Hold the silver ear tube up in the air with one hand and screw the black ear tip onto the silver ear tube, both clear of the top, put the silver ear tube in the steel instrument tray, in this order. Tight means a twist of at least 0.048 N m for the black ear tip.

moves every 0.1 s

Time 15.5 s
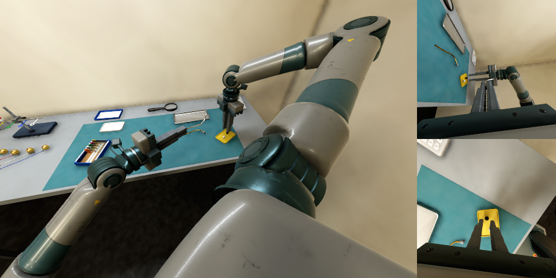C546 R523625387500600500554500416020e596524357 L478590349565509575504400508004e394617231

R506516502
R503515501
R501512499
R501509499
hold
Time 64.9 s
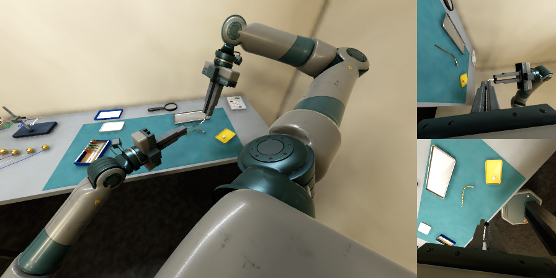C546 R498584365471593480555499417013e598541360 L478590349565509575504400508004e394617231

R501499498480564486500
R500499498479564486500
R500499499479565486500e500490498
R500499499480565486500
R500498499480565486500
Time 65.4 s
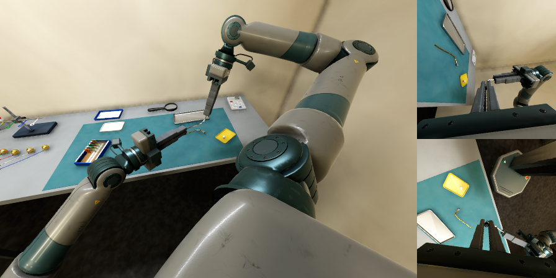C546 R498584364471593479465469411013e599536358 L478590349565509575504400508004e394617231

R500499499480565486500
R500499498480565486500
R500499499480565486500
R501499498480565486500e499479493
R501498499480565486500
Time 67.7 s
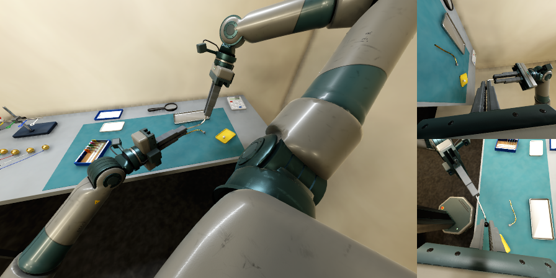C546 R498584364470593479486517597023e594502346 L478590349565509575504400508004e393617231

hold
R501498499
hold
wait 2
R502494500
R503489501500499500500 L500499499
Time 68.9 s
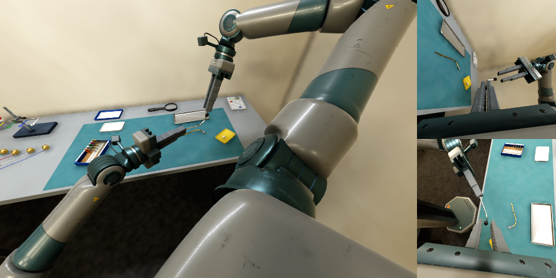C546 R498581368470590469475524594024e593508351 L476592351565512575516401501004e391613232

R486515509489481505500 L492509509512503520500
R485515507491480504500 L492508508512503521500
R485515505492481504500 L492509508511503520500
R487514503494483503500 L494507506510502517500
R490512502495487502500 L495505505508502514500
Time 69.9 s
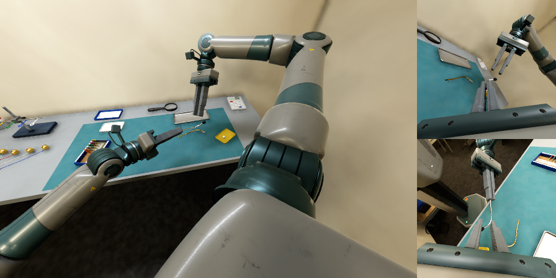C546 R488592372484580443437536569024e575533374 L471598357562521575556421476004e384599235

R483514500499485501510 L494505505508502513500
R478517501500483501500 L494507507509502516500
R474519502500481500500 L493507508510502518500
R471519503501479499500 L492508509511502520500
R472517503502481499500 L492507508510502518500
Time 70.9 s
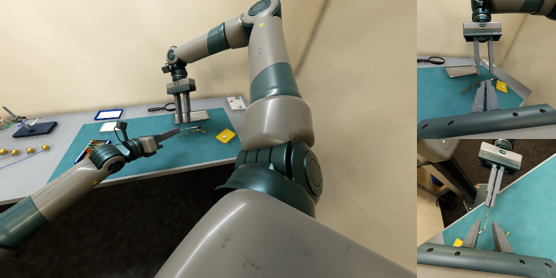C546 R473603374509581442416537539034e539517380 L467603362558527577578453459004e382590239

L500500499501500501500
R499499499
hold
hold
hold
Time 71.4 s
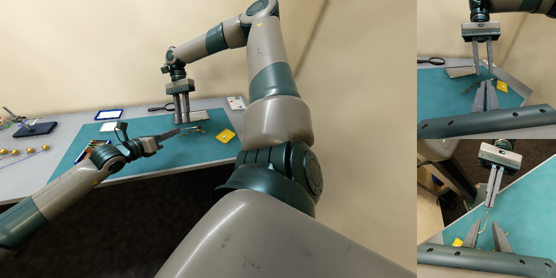C546 R472603374509581442415537538034e538517380 L467603362557527577578454458004e382590239

R501503496501500501492
R502507493501500501486
R503512489501500502500
R503514488
R503513488
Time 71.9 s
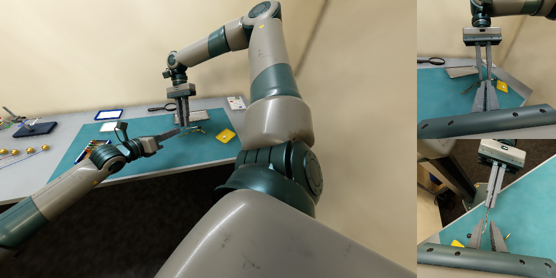C546 R473607371508581443415535539020e540518380 L467603362557527577578454458004e382590239

R502509491
R501505494
hold
hold
R500499499501499500480
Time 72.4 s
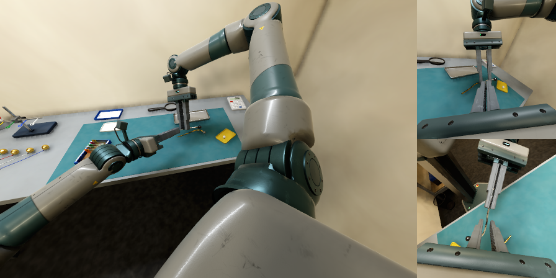C546 R473610370508581443415535539020e541519380 L467603362557527577578454458004e382590239

hold
hold
R501498498500500500500
hold
hold
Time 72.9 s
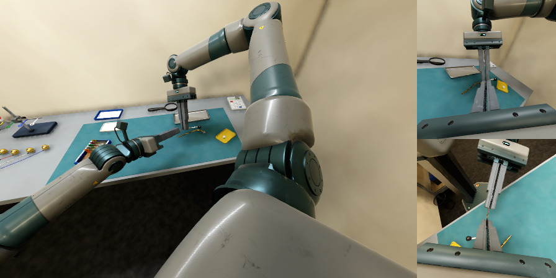C546 R473610370508582443415535539004e541519380 L467603362557527578578454459004e382591239

hold
L501499498500500500522
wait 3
R500499499
hold
hold
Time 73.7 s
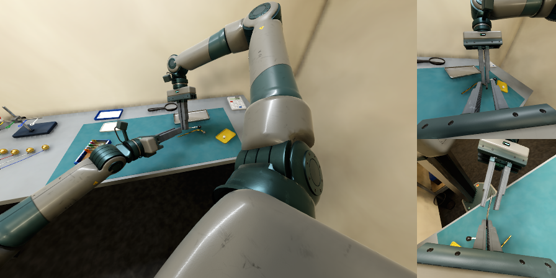C546 R473609370508582443415535538004e541519380 L467603362557527577578454459026e382591239

L497497494
L493495488
L485492479
R501499500 L481489471
R501500507503502500500 L477487466
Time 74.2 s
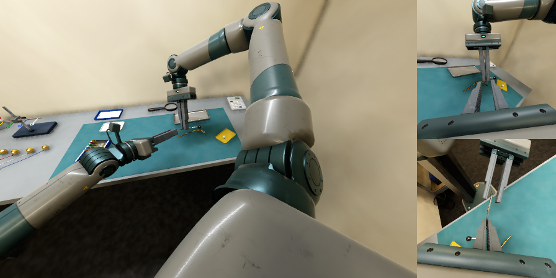C546 R473610370508582443415535538004e540519380 L463602357557527578578454459026e378590233

R501501518506503499500 L477487465
R501503535511506499500 L480489470
R501504550515509498500 L486491477
R502505561518511498500 L492494486
R502505566520512498500
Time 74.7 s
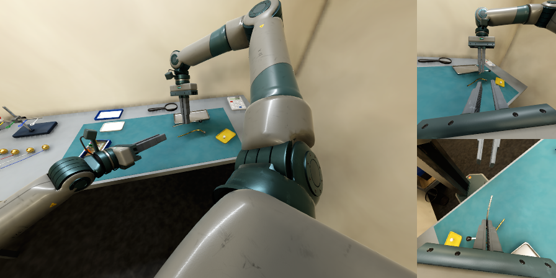C546 R473611385505589455419530551004e541518380 L455598346557527578578454459026e371586223

R502505567521512498500
R502505568521512498500
R502504568521512498500
R503505568521511498500
R503511564520511498500
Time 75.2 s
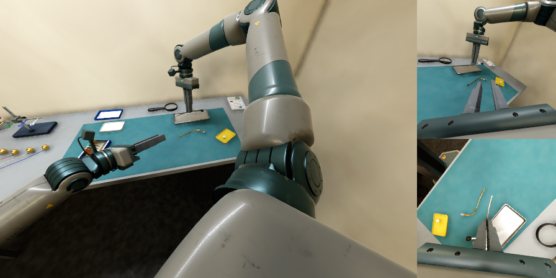C546 R474614413502598480431515570004e537515379 L455598346557527578578454459026e371585222

R503519557518510498500
R502524539513507499500
R501524521
R500517507
hold
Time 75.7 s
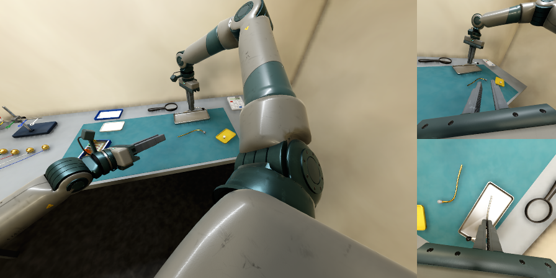C546 R475623429503600496437504578004e532518380 L455598346557527577578454459026e371585222

hold
hold
hold
R499503498
R497507497500501500500
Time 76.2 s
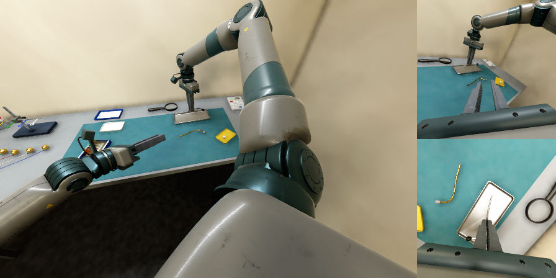C546 R474624429502600497438504578004e532519381 L455598346557527577578454459026e371585222

R496513496
R496516495500502499500
R497516496
R498514497
R500510498
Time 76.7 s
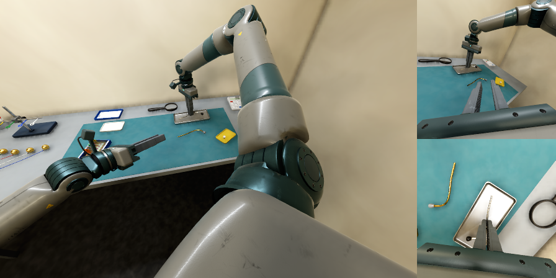C546 R473631428503600497439505579004e528521382 L455598346557527577578454459026e371585222

R501506498
R501503499
hold
R500499499
hold
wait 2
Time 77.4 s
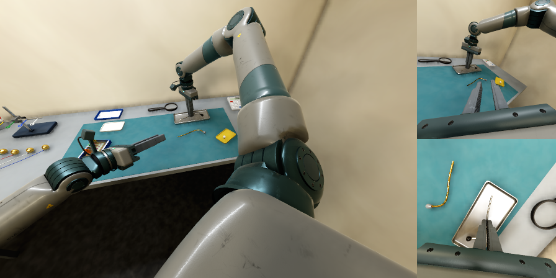C546 R473633428503600497439505579004e528522382 L455598346557527577578454459026e371585222

R500498498500500500510
R500498498500500500509
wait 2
R501498499
R501493499
R501486499500500501522
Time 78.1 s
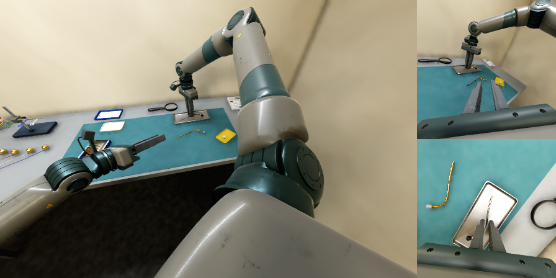C546 R473632428503600496439505579013e528522382 L455598346557527577578454459026e371585222

R501471499
R501458498500500500540
R500445498501500500535
R500439498
R500446498
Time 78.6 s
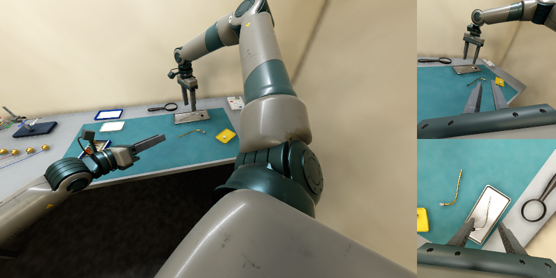C546 R473615428502600497439503579070e532515379 L455598346557527577578454458026e371585222

R501459499e497484494
R501476499499500499500
hold
hold
hold
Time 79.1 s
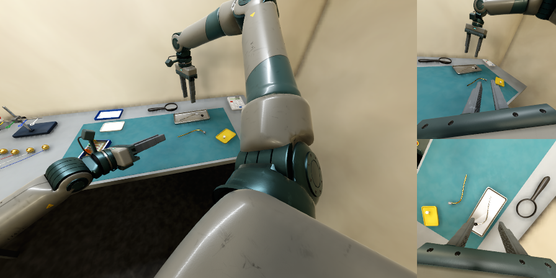C546 R473605428503600497439504579070e533510377 L455598346557527577578454459026e371585222

hold
R500498498
hold
hold
hold
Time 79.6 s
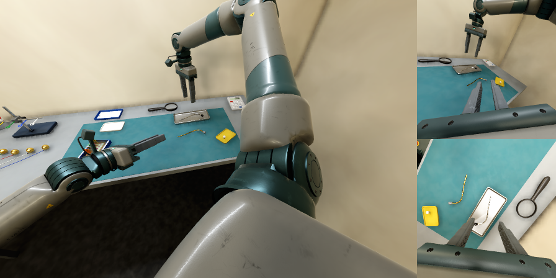C546 R473605428503600496439505579070e533510377 L455598346557527577578454459026e371585222

hold
hold
hold
hold
hold
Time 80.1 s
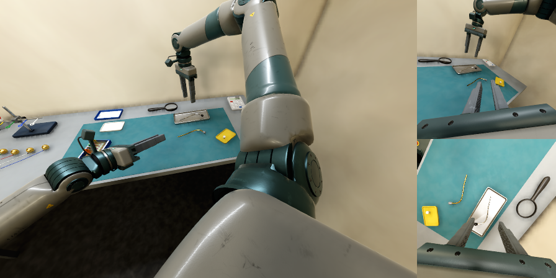C546 R473605428503600496439505579070e533510377 L455598346557527577578454459026e371585222

done
